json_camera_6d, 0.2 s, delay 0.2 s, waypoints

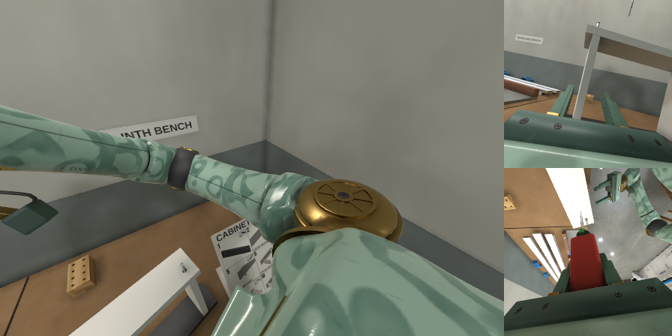R -331 159 137, -34 93 15, 75 36 -56, 42. L -303 533 264, -71 -64 29, 65 -44 62, 51. Base. Head -63 34. Camera 701, 0 -83 -55
{"right": {"position": [-0.331, 0.159, 0.137], "rotation": [0.577, 0.079, 0.813, 0.745, 0.357, -0.563], "gripper": 0.042}, "left": {"position": [-0.303, 0.533, 0.264], "rotation": [0.274, -0.627, -0.730, 0.651, -0.438, 0.620], "gripper": 0.051}, "base": [0.000, 0.000, 0.000], "head": [-1.100, 0.586]}

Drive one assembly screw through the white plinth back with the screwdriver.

{"right": {"position": [-0.356, 0.189, 0.105], "rotation": [0.579, 0.100, 0.809, 0.737, 0.360, -0.572], "gripper": 0.032}, "left": {"position": [-0.303, 0.533, 0.264], "rotation": [0.265, -0.629, -0.731, 0.649, -0.444, 0.618], "gripper": 0.051}, "base": [0.000, 0.000, 0.001], "head": [-1.100, 0.586]}
